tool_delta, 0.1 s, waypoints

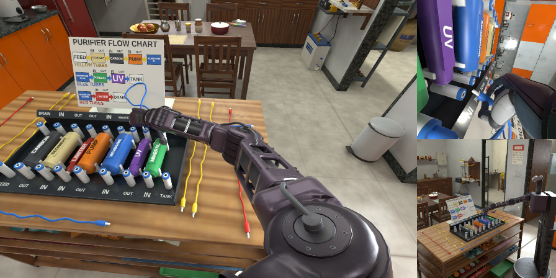R -256 487 579, -12 57 81, -99 -7 -9, 1, tips 15 31 89, 16 52 90, 6 37 53, -8 36 47, -18 34 43. Base. Head -41 46. Camera 616, 0 72 70, 100 0 0

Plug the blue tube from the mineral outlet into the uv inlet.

R499499513500500500499t503516490i502484490m500500500r500501499l500501500 B500500500 E502500
